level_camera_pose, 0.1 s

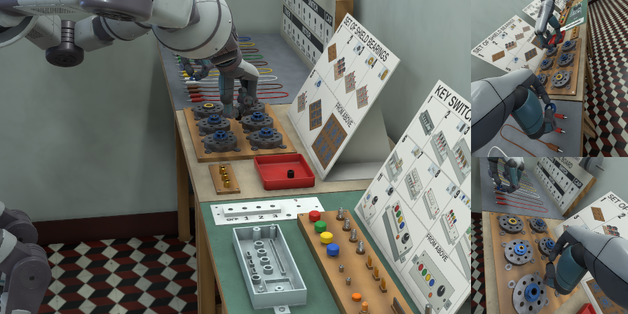R 5 649 1737, 0 100 1, 58 -1 81, 1, tips 24 43 133, 27 72 135, 9 56 80. L -109 646 2033, 0 100 0, -70 0 71, 6, tips 24 -38 134, 27 -73 136, 9 -55 82. Base. Camera 707, 0 40 92, 100 1 0
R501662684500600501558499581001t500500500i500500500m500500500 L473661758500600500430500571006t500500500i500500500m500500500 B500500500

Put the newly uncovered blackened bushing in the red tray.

R507662671500600500558500581000t501507497i501494497 L473661758500600500430500571000t500496498i500504498
